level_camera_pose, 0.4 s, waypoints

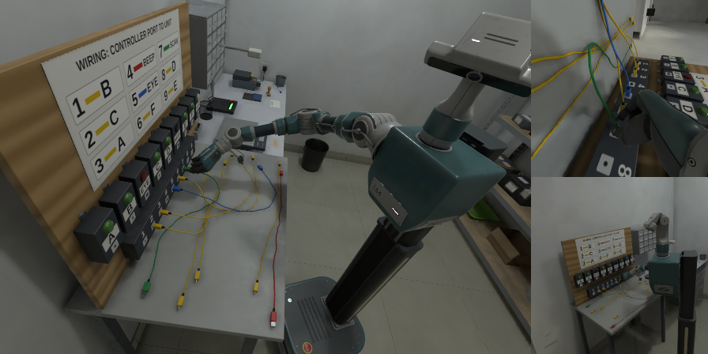R -202 702 812, -81 58 6, -7 0 -100, 0, tips 16 36 124, 17 52 125, 7 44 65, -10 42 58, -22 41 52. Base. Camera 1562, 10 65 76, 99 -15 0
R449675453419558506493500400000t500500500i500500500m500500500r500500500l500500500 B500500500

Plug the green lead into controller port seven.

R449675453419558506492500400000t501511495i502493495m500500503r500500502l501499502
